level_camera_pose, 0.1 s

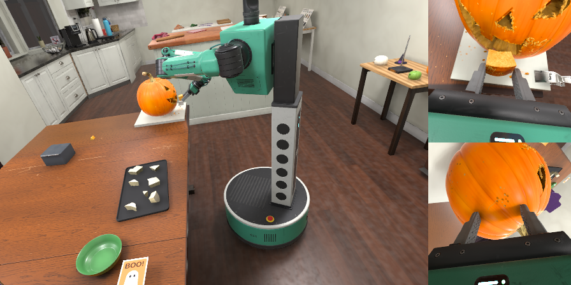R -430 487 1659, -21 64 -74, 69 -44 -57, 70. L -282 595 1539, -78 62 1, -2 -5 100, 45. Base. Camera 1489, -7 54 84, 99 12 0
R392622665479564426569456443070 L429649635422562501498495600045 B500500500

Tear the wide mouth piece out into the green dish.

R393622664480564426569455443070 L431648624433574502494492599043
